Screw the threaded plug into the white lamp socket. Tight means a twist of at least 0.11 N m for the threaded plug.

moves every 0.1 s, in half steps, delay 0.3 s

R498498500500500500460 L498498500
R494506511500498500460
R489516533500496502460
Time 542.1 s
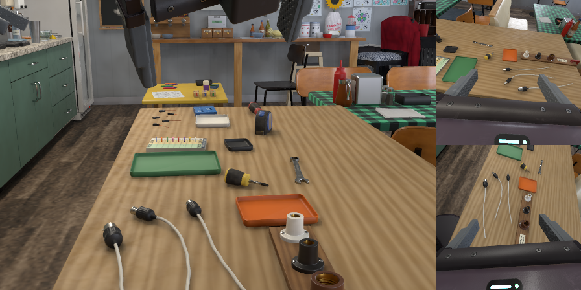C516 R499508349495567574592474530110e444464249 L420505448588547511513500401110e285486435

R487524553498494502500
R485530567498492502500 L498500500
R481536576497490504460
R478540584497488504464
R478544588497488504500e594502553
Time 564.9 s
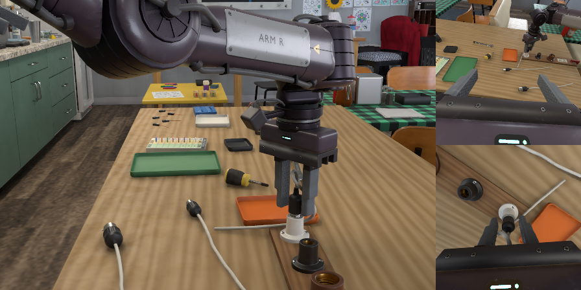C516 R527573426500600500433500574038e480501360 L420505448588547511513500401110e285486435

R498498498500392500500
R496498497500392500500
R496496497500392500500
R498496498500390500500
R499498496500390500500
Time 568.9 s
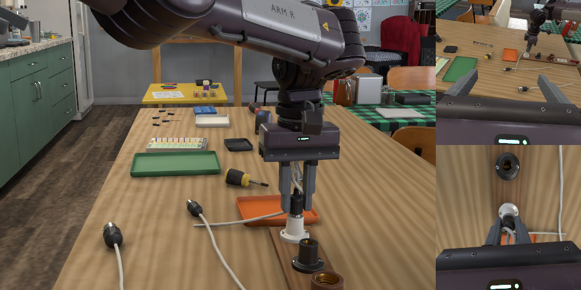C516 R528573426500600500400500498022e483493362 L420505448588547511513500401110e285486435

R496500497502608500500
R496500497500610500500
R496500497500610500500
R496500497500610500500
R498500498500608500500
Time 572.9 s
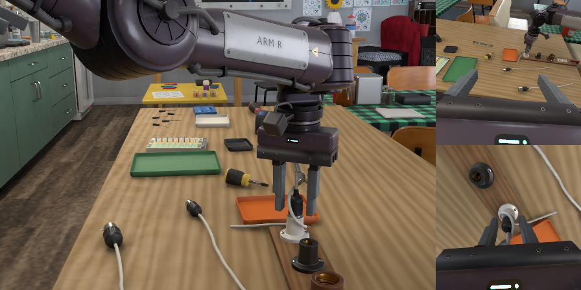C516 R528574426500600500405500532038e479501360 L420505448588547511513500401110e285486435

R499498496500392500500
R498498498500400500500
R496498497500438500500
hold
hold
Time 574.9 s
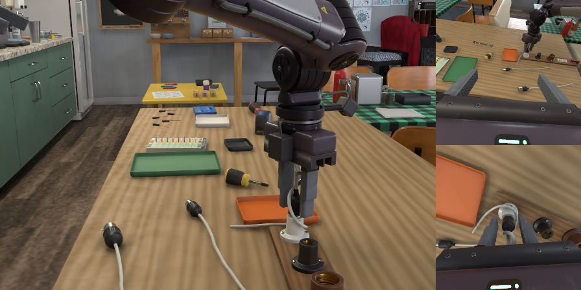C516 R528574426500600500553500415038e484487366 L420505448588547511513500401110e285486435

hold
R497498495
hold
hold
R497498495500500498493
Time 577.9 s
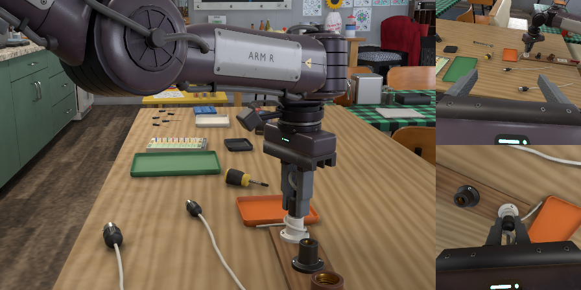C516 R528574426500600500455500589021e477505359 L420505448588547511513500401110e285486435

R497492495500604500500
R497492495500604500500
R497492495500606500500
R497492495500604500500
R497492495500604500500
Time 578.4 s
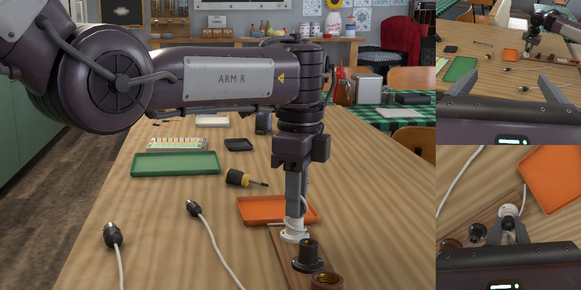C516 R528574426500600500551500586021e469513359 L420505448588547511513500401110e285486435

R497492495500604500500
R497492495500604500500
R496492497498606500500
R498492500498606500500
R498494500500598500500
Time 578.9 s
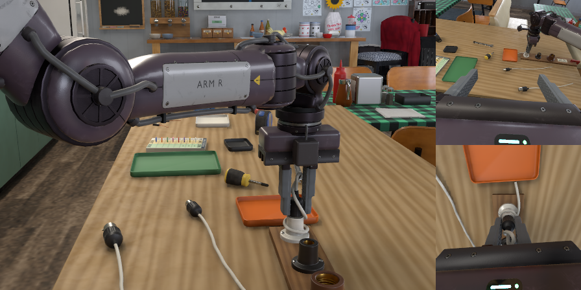C516 R528574426500600501600500504021e464516359 L420505448588547511513500401110e285486435

R498494498500560500500e503480523
R500494498498520500500
R500494498500504500500
hold
hold
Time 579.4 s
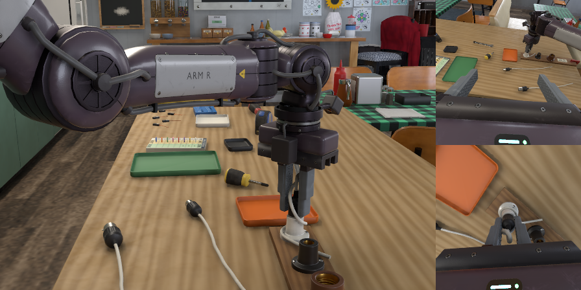C516 R527574426500600500575500433021e463514363 L420505448588547511513500401110e285486435

R500494498500500498523
hold
hold
R500494500
hold
hold
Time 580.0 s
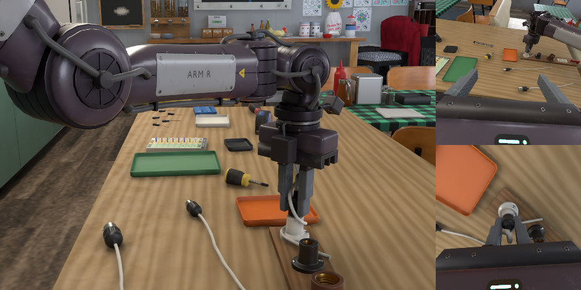C516 R527574426500600500574500433021e463513364 L420505448588547511513500401110e285486435

hold
R499500496
Re503502494
hold
Re505504493
R500480498
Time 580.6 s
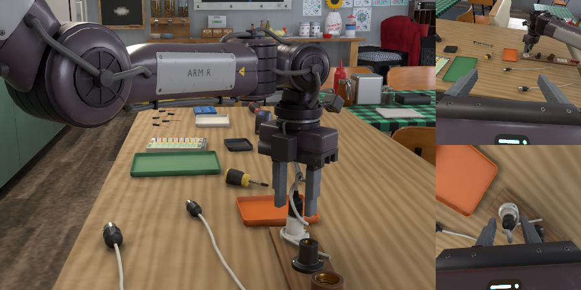C516 R527574426501600500574499433044e463513364 L420505448588547511513500401110e285486435

R499454496
R497434494505500497500
R491430489511500491500
R490434486518500484500
R488440486523500479500
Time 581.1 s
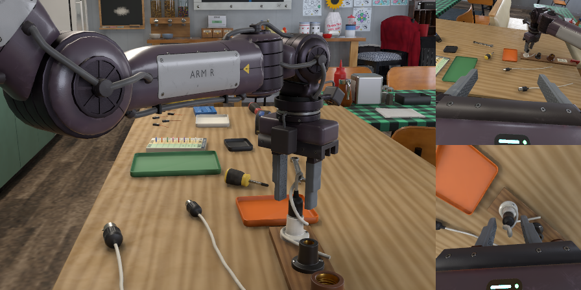C516 R527569426501600500574499433044e464515361 L420505448588547511513500401110e285486435

R486448484525500477500
R482452481528500476500
R481458477528500476500
R479462475526500475500
R477466473526500475500
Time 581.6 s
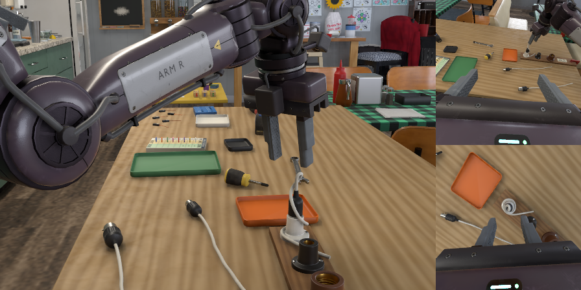C516 R525552423517597517574499433044e457525350 L420505448588547511513500401110e285486435

R474470470528500476500
R470476468528500476500
R468480467526500475500e388512466
R477486473519500482500e410502482
R492494485509500491500e458498496
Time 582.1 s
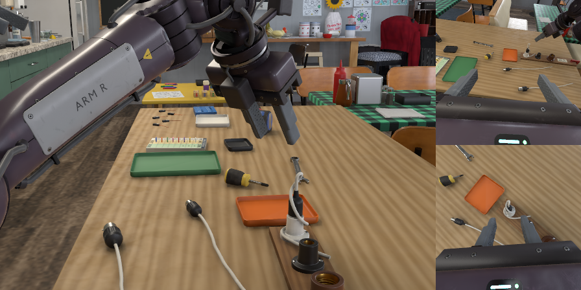C516 R518542416539583541574499433044e440534336 L420505448588547511513500401110e285486435

R501500496e494500501
Re504500503
hold
hold
hold
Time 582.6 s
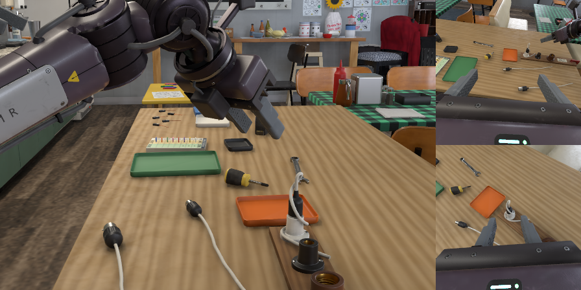C516 R513538411549570552574498432044e422535332 L420505448588546511513500401110e285486435

hold
R502500498
hold
hold
hold
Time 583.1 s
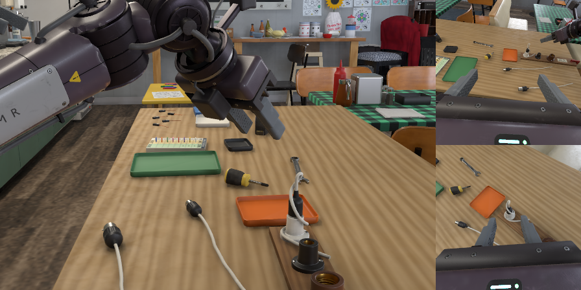C516 R513538411549570552574498432044e422535332 L420505448588546511513500401110e285486435

hold
hold
hold
R500500498
hold
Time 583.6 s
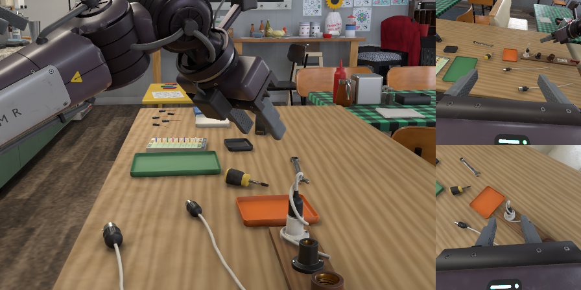C516 R514539411549570552574498432044e421535332 L420505448588547511513500401110e285486435

hold
hold
hold
hold
hold
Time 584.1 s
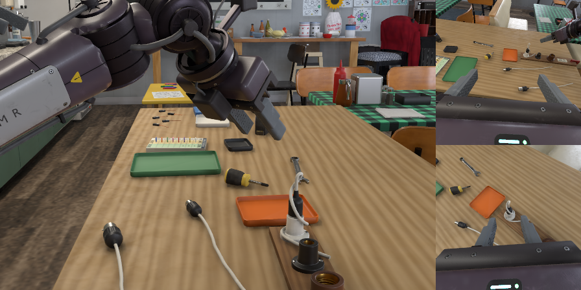C516 R514539411549570552574498432044e422535332 L420505448588547511513500401110e285486435

done
